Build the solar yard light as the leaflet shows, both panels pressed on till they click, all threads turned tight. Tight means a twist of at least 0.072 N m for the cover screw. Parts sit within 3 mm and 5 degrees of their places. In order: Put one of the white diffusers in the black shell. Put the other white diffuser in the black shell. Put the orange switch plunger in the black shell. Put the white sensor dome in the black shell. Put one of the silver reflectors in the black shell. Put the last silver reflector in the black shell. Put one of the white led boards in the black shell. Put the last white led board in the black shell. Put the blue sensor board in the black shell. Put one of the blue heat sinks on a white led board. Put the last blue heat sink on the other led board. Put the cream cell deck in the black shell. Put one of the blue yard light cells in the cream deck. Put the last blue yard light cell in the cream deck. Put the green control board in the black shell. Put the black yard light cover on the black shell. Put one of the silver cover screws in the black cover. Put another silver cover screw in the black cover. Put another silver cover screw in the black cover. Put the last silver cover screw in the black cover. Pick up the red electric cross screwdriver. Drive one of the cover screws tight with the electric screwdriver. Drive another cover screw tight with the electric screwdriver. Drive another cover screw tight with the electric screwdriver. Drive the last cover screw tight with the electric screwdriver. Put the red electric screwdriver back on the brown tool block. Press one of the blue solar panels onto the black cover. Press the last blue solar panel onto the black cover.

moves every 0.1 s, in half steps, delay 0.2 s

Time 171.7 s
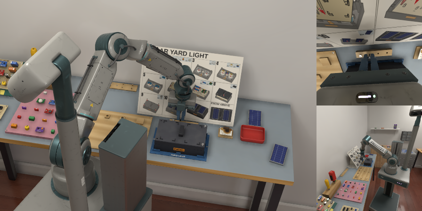C544 R537854605500600501599500483008e469745578

R452454432
R439480412e457436460
R435492406
R433500408
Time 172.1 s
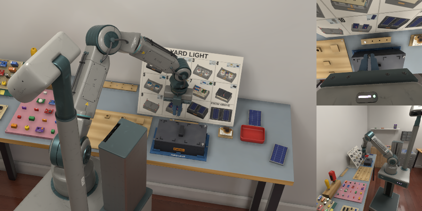C544 R529843593500600501599500483008e462731570

R437502412
R445500424
R458502439
R473508461
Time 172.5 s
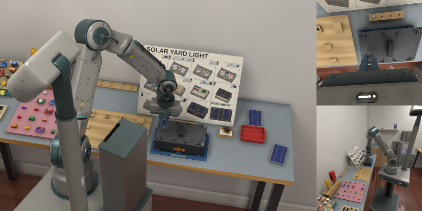C544 R515843573500600501599500483008e456721560

R485514481
R496510492
R500504498
R500500500
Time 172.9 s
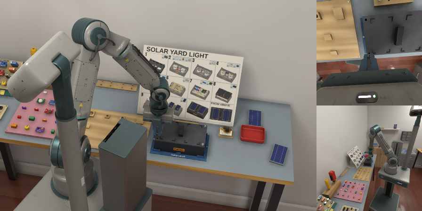C544 R512845569500600500599500483008e456719557

hold
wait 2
R500502500
R500504502
R500508502
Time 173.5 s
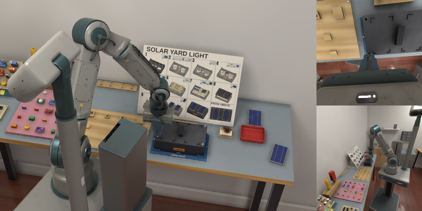C544 R512845569500600500599500483008e456719557

R500510500
R500512498
R500512500
R500512500
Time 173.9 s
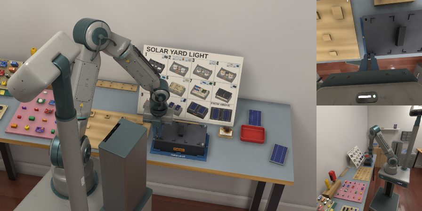C544 R512847569500600500599500483008e457720558

R500510500
R500510500
R500508500
hold
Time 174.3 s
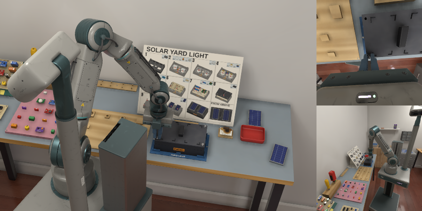C544 R512849569500600500599500483008e459721559

hold
R500500500500500500510
hold
hold
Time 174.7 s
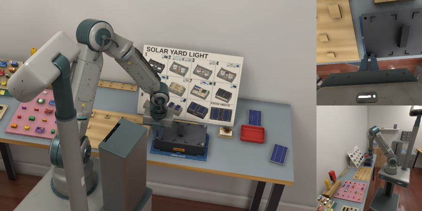C544 R512850569500600500599500483018e459721560

hold
R500494502
R502480504
R511470522500500500503
R524474549500502500503
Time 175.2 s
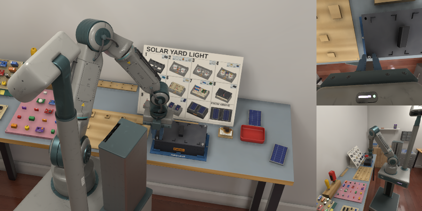C544 R512847570500600500599500483019e458721559

R537486575e495532540
R545496588
R545500596
R547500596
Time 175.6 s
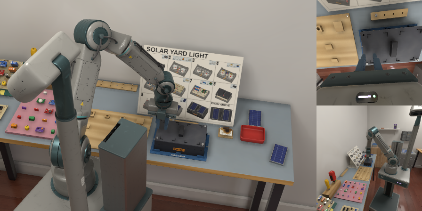C544 R519844584500600500598500482021e457726565

R545508590
R539524579
R528540559
R513550530
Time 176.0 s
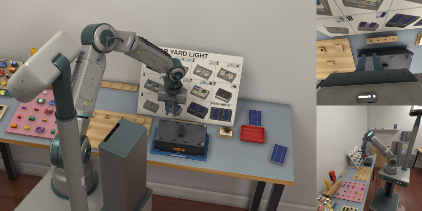C544 R528846602500600500598500482021e462737575

R504548508
R500536498
R500522498
hold
